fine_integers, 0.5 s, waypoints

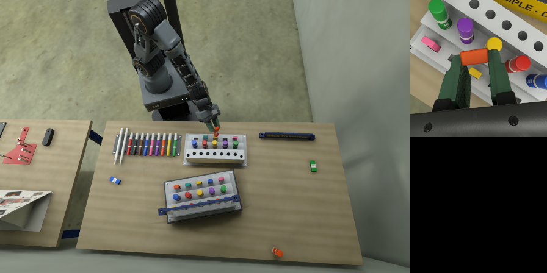R 434 216 1034, 71 16 -68, 38 -90 19, 23. Base. Camera 834 122 1934, -38 4 -92, 26 96 -6
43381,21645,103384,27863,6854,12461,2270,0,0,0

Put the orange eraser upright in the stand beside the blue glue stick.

39833,14455,99405,28890,-1839,10169,0,-21,0,5
